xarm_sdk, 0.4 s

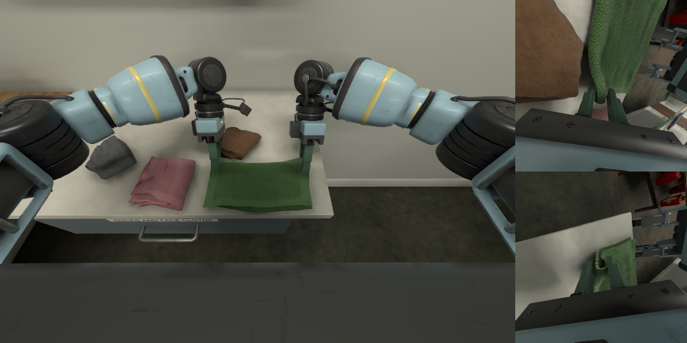R 491 -126 819, -53 0 -85, -85 0 53, 22. L 496 110 822, -53 -2 -85, -85 -1 53, 22. Base. Head 0 58. Camera 198 0 1250, 53 0 -85, 0 -100 0
right.set_servo_cartesian([490.6, -126.1, 818.9, 148.0, 0.0, -89.9])
right.set_gripper_position(174)
left.set_servo_cartesian([495.8, 109.6, 822.1, 147.7, -0.7, -89.2])
left.set_gripper_position(171)
base.move(0.0, 0.0, 0.0)
head.move(-0.1, 58.0)

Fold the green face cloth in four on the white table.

right.set_servo_cartesian([506.8, -125.6, 848.3, 152.2, 0.8, -84.1])
right.set_gripper_position(197)
left.set_servo_cartesian([510.1, 109.8, 850.6, 152.2, -0.4, -83.5])
left.set_gripper_position(194)
base.move(0.1, 0.1, 0.0)
head.move(-0.1, 57.9)
